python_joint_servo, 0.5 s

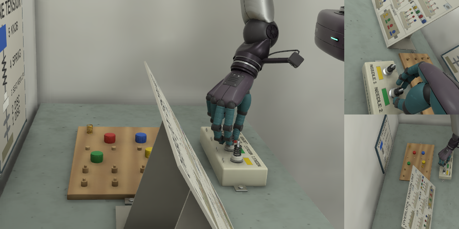R joints 19 59 8 135 -45 -39 -25, 338 60 59, 0 0 -100, 64 77 0, 25, tips 14 27 124, 24 67 125, 6 66 126, -10 42 59, -22 41 53. Torso joints 842. Base. Camera 511 1062 423, -4 -95 -30, -100 3 5
arm.servo_j([0.336, 1.038, 0.144, 2.349, -0.778, -0.686, -0.440])
arm.gripper.move(0.025)
arm.move_thumb(0.014, 0.027, 0.124)
arm.move_index(0.024, 0.067, 0.125)
arm.move_middle(0.006, 0.066, 0.126)
arm.move_ring(-0.010, 0.042, 0.059)
arm.move_little(-0.022, 0.041, 0.053)
torso.move(0.842)
base.move(0.000, 0.000, 0.000)

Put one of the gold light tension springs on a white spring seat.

arm.servo_j([0.353, 0.964, 0.163, 2.384, -0.801, -0.651, -0.404])
arm.gripper.move(0.024)
arm.move_thumb(0.015, 0.027, 0.124)
arm.move_index(0.024, 0.066, 0.126)
arm.move_ring(-0.010, 0.040, 0.066)
arm.move_little(-0.021, 0.038, 0.058)
